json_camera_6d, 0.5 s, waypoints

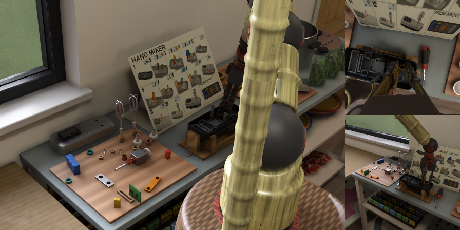R 203 -35 1773, -22 75 62, 50 -45 73, 24. Base. Camera 1038, 5 -84 -55
{"arm": {"position": [0.203, -0.035, 1.773], "rotation": [-0.834, -0.477, 0.278, 0.505, -0.455, 0.734], "gripper": 0.024}, "base": [0.000, 0.000, 0.000]}

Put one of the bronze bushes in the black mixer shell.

{"arm": {"position": [0.203, -0.047, 1.764], "rotation": [-0.878, -0.403, 0.258, 0.442, -0.476, 0.761], "gripper": 0.023}, "base": [0.000, 0.000, 0.000]}
